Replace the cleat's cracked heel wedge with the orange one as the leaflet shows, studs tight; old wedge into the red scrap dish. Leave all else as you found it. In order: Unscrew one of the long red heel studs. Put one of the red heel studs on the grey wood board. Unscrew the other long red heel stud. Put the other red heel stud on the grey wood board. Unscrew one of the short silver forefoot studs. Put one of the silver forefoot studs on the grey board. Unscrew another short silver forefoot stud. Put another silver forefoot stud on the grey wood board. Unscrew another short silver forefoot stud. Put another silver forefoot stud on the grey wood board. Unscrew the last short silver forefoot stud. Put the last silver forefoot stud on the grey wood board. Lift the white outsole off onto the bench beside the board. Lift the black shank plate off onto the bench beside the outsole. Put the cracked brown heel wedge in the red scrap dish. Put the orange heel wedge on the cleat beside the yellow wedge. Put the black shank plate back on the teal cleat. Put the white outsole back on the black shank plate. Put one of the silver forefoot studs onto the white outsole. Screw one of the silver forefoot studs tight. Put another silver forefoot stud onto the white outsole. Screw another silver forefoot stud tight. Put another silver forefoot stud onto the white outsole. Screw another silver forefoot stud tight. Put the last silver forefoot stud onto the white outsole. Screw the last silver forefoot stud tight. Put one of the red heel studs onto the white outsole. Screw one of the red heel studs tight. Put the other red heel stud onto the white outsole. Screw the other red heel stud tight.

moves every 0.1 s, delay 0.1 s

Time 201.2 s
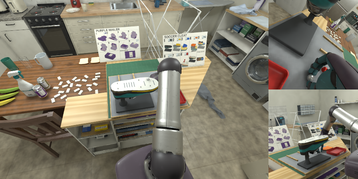C549 R544680418499600500401499489023t514526625i523564625m507565626r490543556l478541552e542584355

Rr500496505l501499503
Rr500498506l501498504
Rm500499500r500500504
Rr500501503l501499503
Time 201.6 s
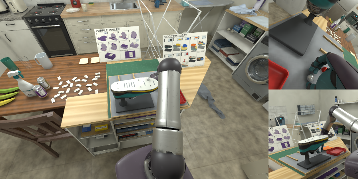C549 R544680418499600500401499489029t514525624i523568625m506569626r490540563l478539557e542584355

Rr500500502
R500497498l500500502
R500490498
R500478498500501500500
R499464497500505500500
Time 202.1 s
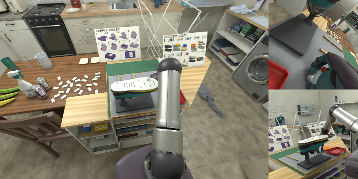C549 R544679418499600500401499489028t514525624i523568625m506568626r490541566l478539560e542583355

R497449495500511500500
R496434492500519500500e488449473
R494422490500525500500e483440464
R493415488500529500500e481438456
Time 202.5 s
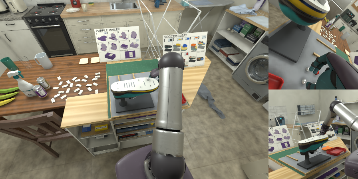C549 R543665417500600500400500499028t514525624i523568625m506568626r490541566l478539560e540572350

R492415487500533500500e480440449
R492420485499539500500e477443444
R491432484499546500500e474448439
R491449484500554500500e470453437
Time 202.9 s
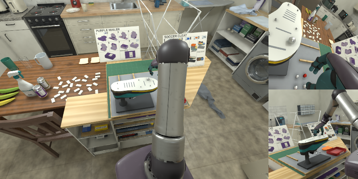C549 R541638414500600500406500534028t514525624i523568625m506568626r490541566l478539560e534552334

R491466484500559500500
R491478484500563500500
R492486485500563500500
R492490486501559500500
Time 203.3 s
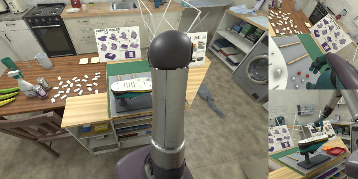C549 R538625409500600499445501583028t514525624i523568625m506568626r490541566l478539560e524538314

R493493488501555500500e458495465
R493495489501552499500e445505476
R493497490500550499500e430517485
R493497490500551499500e415531493
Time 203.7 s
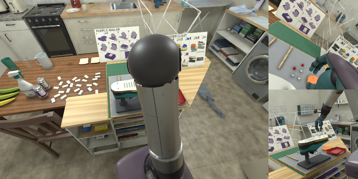C549 R535623405499600499506501600028t514525624i523568625m506568626r490541566l478539560e512535301

R493496489500555498500
R492495488500560498500
R491495487500564497500
R491496486500565497500
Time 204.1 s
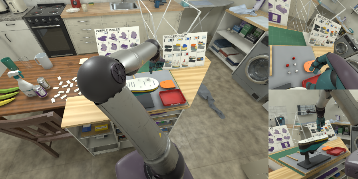C549 R533623401497600499562502578028t514525624i523568625m506568626r490541566l478539560e484547301

R491498486500566498500
R492499486499566498500
R492500486498566499500e490553547
R493502486498566499500e503544550
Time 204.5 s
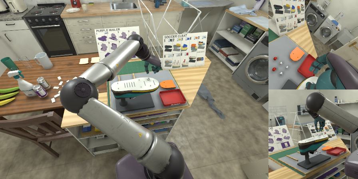C549 R530621397499600502600501508028t514525624i523568625m506568626r490541566l478539560e465573312

R493504486498566500500e513536551
R493507486498563500500e522521547
R495512489497554500500e527506537
R496516492497543501500e527495527
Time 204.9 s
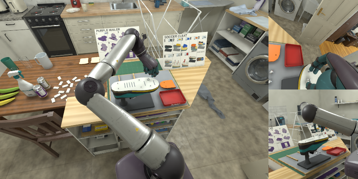C549 R528622393500600502585501447028t514525624i523568625m506568626r490541566l478539560e468581323

R499518495498530501500e521494519
R500517497499519501500e514496513
R500513498499510500500e508499508
Re504500504
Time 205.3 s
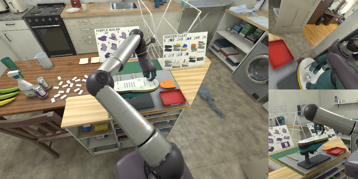C549 R527627391500600501557501418028t514525624i523568625m506568626r490541566l478539560e475579330

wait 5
R502500499
hold
hold
R502500500
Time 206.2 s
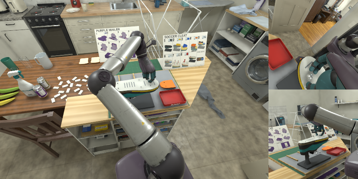C549 R526629391500600500554500416028t514525624i523568625m506568626r490541566l478539560e476579331

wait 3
R501501499t501506500i500496501m500494500
R501502498e502495499
Ri500495500m500494500e504492499
Rt500505500i500493500m500494500
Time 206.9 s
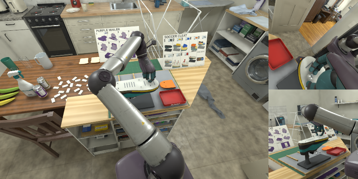C549 R527630391500600500554500416021t515529625i523565626m506564626r490541566l478539560e476579331

Rt500504500i500493500m500494500
Rt499500500i500494500m500494500
Ri500495499m500494499
R501500499500498501500t500507498m500497498l501500499
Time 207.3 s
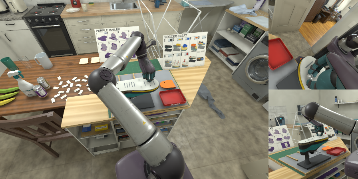C549 R527630391500600500554500416013t515531625i524559626m506558626r490541566l478539560e477577331

R501500500500493501500t501515496i499494498m500495497r500500497l501500497
R501500500500487500500t502520494i498493497m499494496
R501499500500479500500t502515495r500500497
R501499499501471500500r500500497l501501497
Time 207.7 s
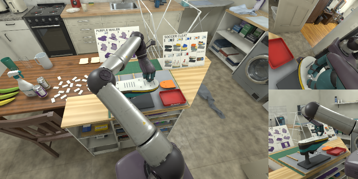C549 R526630391499600500559500419010t515532624i524558626m506557626r490541563l479539558e476576329

R501499499501462500500t501513496
R502499499501454500500t500513496i499491497r500500497
R502499499500445500500t499514496r500501497l500500498
R502499499500438500500t498515495i499490496l500500498
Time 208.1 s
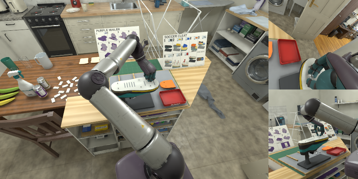C549 R527630391499600500585501447009t517533624i524558626m505556625r490540560l479540555e471572320

R502499499500434499500i498491497r500501497l500500498
R501499499501432499500l500501498
R501499499501431499500
R501499499501431500500r499501499
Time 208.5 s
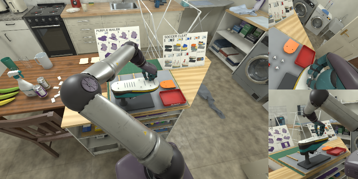C549 R527630391499600500599501515009t516533624i524558626m505556625r490541557l479540552e472558302

R502500499501431500500
R502500499501433500500r500501499l500501499
R501500498501442500500
R501500498502452500500
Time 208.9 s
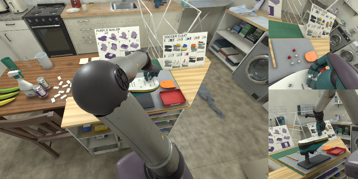C549 R527630391499600499560502580009t516533624i524558626m505556625r490542556l478541551e494539291

R501500498502460500500
R501500498501464500500
R501499498500465500500
R501499498500465501500
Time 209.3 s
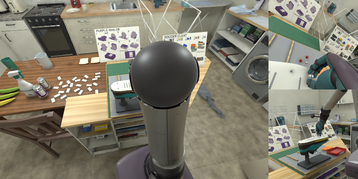C549 R526630391500600500514500599009t516533624i524558626m505557625r490542556l478542551e517531290

R502499499500464501500
R502499499501462501500
R501499499501455501500t498514495i498490496
R501499499501447502500
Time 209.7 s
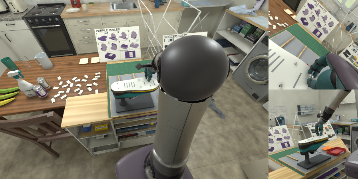C549 R527630391501600499474501597009t516534624i524558626m505557625r490542556l478542551e527530292

R501499499500440502500
R501499500500435502500e513516549
R501499500500432502500
R501499499500431502500
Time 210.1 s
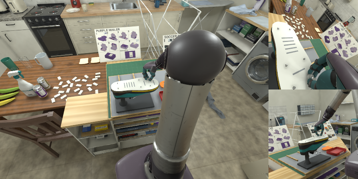C549 R526630391501600500423501563009t514534624i524558625m505558625r490542556l478542551e531533303

R501499499500431502500
R501499499499431502500
R501499499499431501500
R501499499499431501500
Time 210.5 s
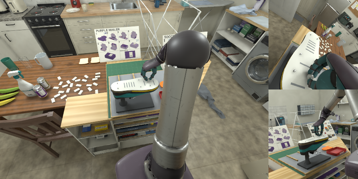C549 R526630391501600501400501491009t514533624i524557625m505557625r490543556l478542551e535540319

R501498499499431501500e494528538
R501498499499434500500
R501498499499451500500
R501498499499472500500
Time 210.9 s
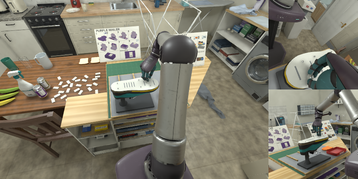C549 R526630391500600501435501424009t514533624i524557625m505557625r490543556l478542551e535549331

hold
R501499499499496500500
Rt501515496m501493497
hold
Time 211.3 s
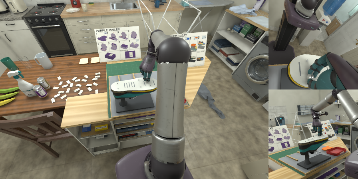C549 R526630391499600501455500411009t514533624i524557625m505557625r490543556l478542551e533551334

R501498499t501508498i499495498m500496498
Rt500501500i500499500m499499500
R501497499500503500500t500498500i500502500m499502500
R501497498500508500500t500496500i500504500m499504500
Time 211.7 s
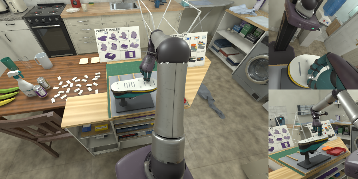C549 R526630391499600500455500410010t514533624i524558625m506558626r490543556l478542551e533551334

R501498498500520500500t500496499i500504499m500504499
R501499498500539500500i500503500
R501500499500555500500t500499500i500503500m500503500r500498503l500499501
R501499499500565500500t501500500m501502500r500498506l500498505e505477470
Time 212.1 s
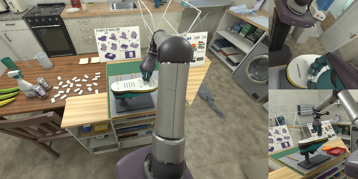C549 R526629391500600500439500421018t514529624i524562625m505562625r490542556l478542551e535550332

R500499499500569501500m501502500r500499505l500498504
R500498499500571501500t501500500i499501500r500500503l501499506
R500498499500572501500r500500502
R501499499500572500500r500500502l501500504
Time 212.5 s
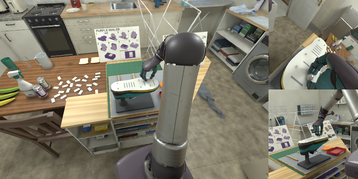C549 R526629391500600500402500482021t515529624i524564625m506565625r490541561l478539555e536542321

R501499499500571500500r500500502l500500502
R501499499500571500500r500500502
R501499498501567500500r500500502
R501499498501560500500r500500502
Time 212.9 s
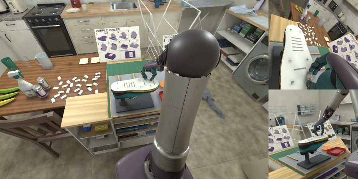C549 R526629391500600499419501558021t515529624i523565625m506565625r490541564l479539559e532533305

R501499498501552500500
R501499499501546499500
R500499500501541499500
R499498500502538499500
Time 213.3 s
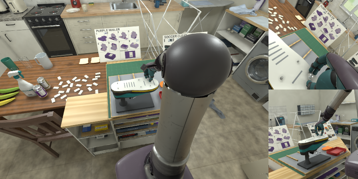C549 R527630391499600498469502595021t515529624i523565625m506565625r490541566l478539559e528530293

R499498500502536500500e473501490
R499498500501536500500
R499499500501537500500
R500499501500539499500
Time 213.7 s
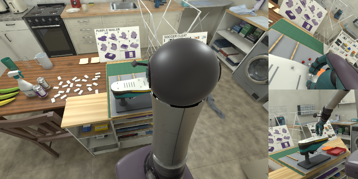C549 R526630391499600499515501599021t515529624i523565625m506565625r490541566l478539559e517531289

R501498500500542499500
R501497500500549498500
R501497500500558498500
R500497500501565498500
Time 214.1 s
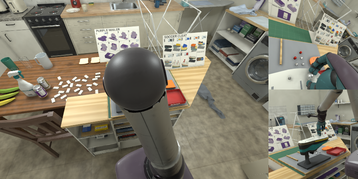C549 R527630391498600499554502584021t515529624i523565625m506565625r490541566l478539559e502535290

R500498500501569499500
R500500499500571499500
R500501499499571500500
R500502499499571500500
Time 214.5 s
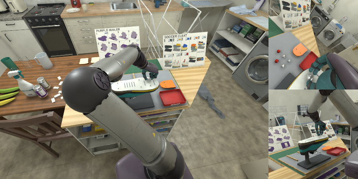C549 R527629391499600501597500525021t515529624i523565625m506565625r490541566l478539559e478551299

R500502499499571501500
R501502499499571501500
R501502499498569501500
R501501499498553502500
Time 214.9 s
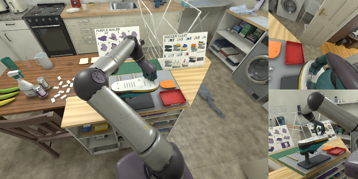C549 R527629391501600502586501449021t515529624i523565625m506565625r490541566l478539559e474566318

R501501499498531502500
hold
hold
hold
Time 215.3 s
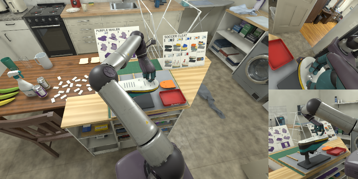C549 R526629391500600500554500416021t515529624i523565625m506565625r490541566l478539559e479572329

hold
R502501499t500504500i500496500m500495500
R503502499
Ri500495500m500495500
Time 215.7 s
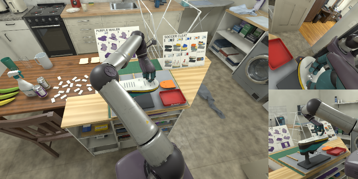C549 R527629391500600500554500416020t515529624i523564625m506564625r490541566l478539559e480572330

Rt500498500i500495500m500495500
Ri500495500m500495500
R501500499500498500500t500499500i500495500m500499500
R501500500500494500500i500495500m500501499
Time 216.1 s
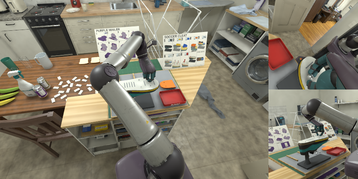C549 R527630391500600500554500416014t515530624i523558626m506558626r490541566l478539559e480572330

R500500500500486500500t500501500i500499499m500498499
R500500500500468500500t501505499i499497499m500495499r500500499
R500500500501451500500t501510498i499496498m499493498r500500497l501500497
R500499499501438500500t501511497i499494498m499493497
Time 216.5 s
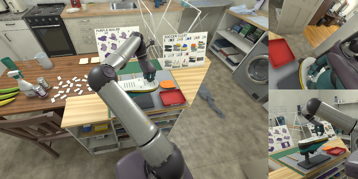C549 R527630391500600500565500424013t515530624i524556625m507558625r490541566l478539559e478571327

R500499499500432500500r500500497
R500499499500429500500t499509497r500500497l500500498e500459438
R500499499500428499500l500500498
R500499499501428499500r500500497l500501498
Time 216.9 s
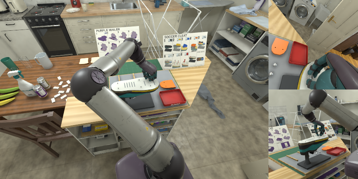C549 R527630391499600500599501485010t517532624i524556625m506557625r490541562l479539556e474559309

R500500498501429499500
R500500498501429500500t498509498r499501497l500501498
R500501498501431500500
R500500497501440500500
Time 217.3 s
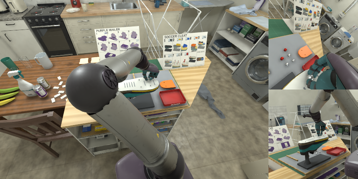C549 R527630391499600499580501560010t517532624i524556625m506557625r490541559l479540554e487543294

R500500497502451500500t497509497r500501498l500501498
R500500497501459500500
R501500497501463500500
R501500497501465500500
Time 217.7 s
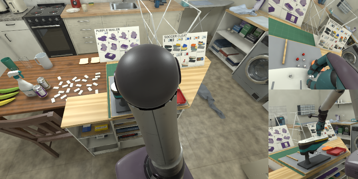C549 R526630391499600499531501595010t516532624i524556625m506557625r490542556l478542551e512532290

R502499497501465500500
R502499497501465500500
R502499497501465500500
R502500497500460501500
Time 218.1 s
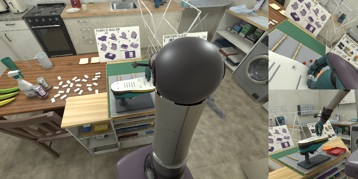C549 R526630391500600499493501600010t515532623i524556626m506557625r490542556l478542551e525530290

R501499498500454501500
R501500498501447502500t498506498i498492497r500501500e513507532
R502499498501440502500
R502500498501435502500
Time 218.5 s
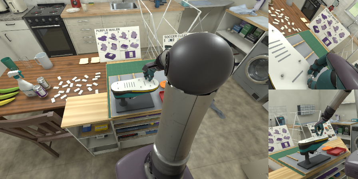C549 R526630391501600499448501585010t514533623i524557626m506558625r490542556l478542551e531531296

R502500498501431501500
R503500498500430501500t501507498
R503499499500429501500
R503500499499429501500
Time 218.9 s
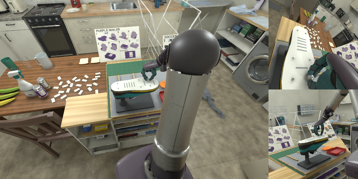C549 R526630391501600501404501527010t513532623i524556625m506557625r490543556l478542551e535536311

R503500499499429501500
R503500499499429501500
R503500499499429501500e493529538
R503499500499436500500
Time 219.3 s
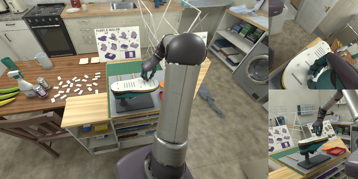C549 R526630391500600501413500450010t514532623i524556625m506557625r490543556l478542551e538545327

R503499500499456500500
R502499500499476500500
hold
hold
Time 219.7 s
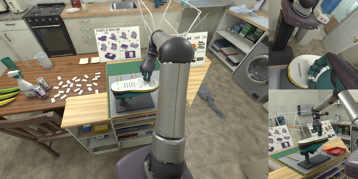C549 R527630391499600500453500412010t514532623i524556625m506557625r490543556l478542551e535551334

hold
Ri498494498
R501498499500501500500t500503499i499497499m500497499
R501498499500506500500t500499500i500501500m500501500
R501498499500514500500t500497500i500502500m500503500
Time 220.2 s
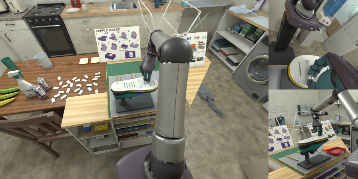C549 R526630391499600500456499410010t514532623i524556625m506557625r490543556l478542551e535551334

R501499499500532500500t500496500i500503500m500504500
R501499499500549500500t500497500
R501499499500562500500t500501500i500502500
R501498499500568500500t500503500
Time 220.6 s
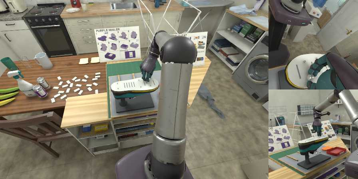C549 R526630390500600500432500427017t514528623i524559626m506561625r490543556l478542551e537549331

R500498499500571500500e497471458
R500498499500571500500i500504500m500503500r500499502l500499501
R500499499500571501500
R501499499500571501500t501499501r500499504l500500503
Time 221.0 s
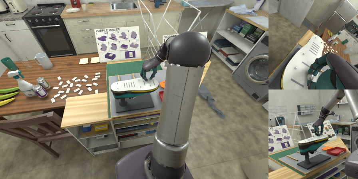C549 R526630391500600500400500494016t514531623i524561626m506562626r490543556l478542551e537540319

R501499498501571500500r500499504l501499503
R501499498501570500500i500501500r500499504
R501499498501563500500m501500500r500499505l501498503
R501499498501555500500t500499500l501498503
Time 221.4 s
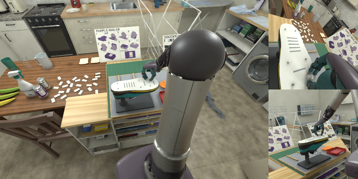C549 R526630391500600499426501567020t515530624i524564626m506565626r490541561l479540555e532533302

R501499498501549500500r500500502
R500499499501543499500r500500502l500500502
R500498500501539499500
R499498500501536500500
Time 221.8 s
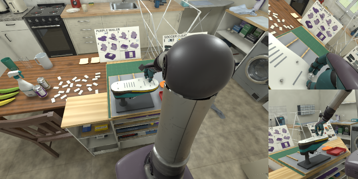C549 R527630391499600499476501597021t515529624i524565626m507565626r490540565l479538558e528530292

R499498500501535500500l500500501
R500499500501536500500e463505496
R500499500500538499500
R501498501500540499500
